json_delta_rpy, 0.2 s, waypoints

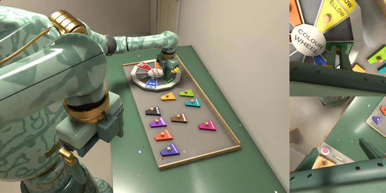R 411 -28 378, 0 0 -100, 0 100 0, 110. L 234 663 54, 0 0 -100, 97 -24 0, 11. Base. Camera 616 -193 749, -39 63 -67, 86 51 -1

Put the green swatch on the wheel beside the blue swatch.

{"right": {"position": {"x": 0.1, "y": -0.1, "z": 0.0}, "rotation": {"roll": 0.1, "pitch": -0.1, "yaw": 0.0}}, "left": {"position": {"x": -0.1, "y": -0.6, "z": -1.2}, "grip": 0.31}, "base": {"forward": 0.2, "left": -0.1, "turn_left": 0.0}}
